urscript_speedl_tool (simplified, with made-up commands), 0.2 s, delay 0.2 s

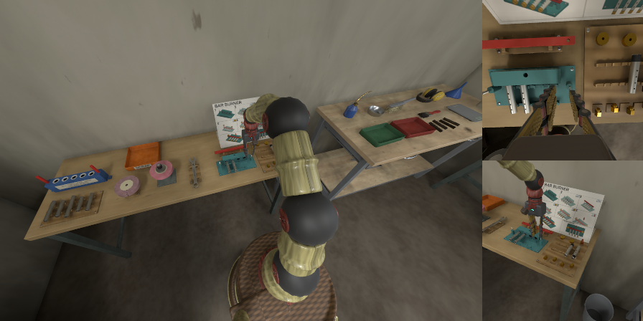R 52 756 666, 0 100 0, 96 0 28, 28. Camera 841, 0 78 62, 100 0 0

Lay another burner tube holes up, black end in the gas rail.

speedl(in_tool([0.040, 0.271, 0.007, 0.00, 0.00, 0.00]), a=5)
rq_move(201)
